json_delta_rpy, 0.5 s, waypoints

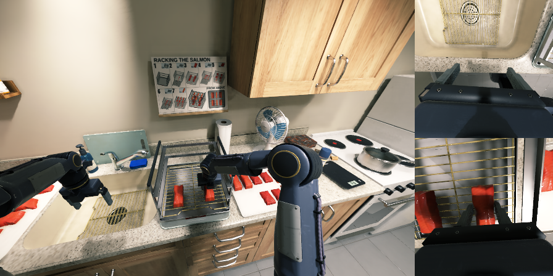R 539 -83 276, 26 0 -97, 1 -100 0, 50. L 458 401 357, 1 0 -100, 0 -100 0, 110. Base. Head -8 32. Camera 62 -11 887, 84 -12 -53, -14 -99 0

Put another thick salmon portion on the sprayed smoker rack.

{"right": {"position": {"x": -0.4, "y": -0.2, "z": -14.6}, "grip": 0.62}, "left": {"position": {"x": -0.3, "y": 0.2, "z": 0.1}}}
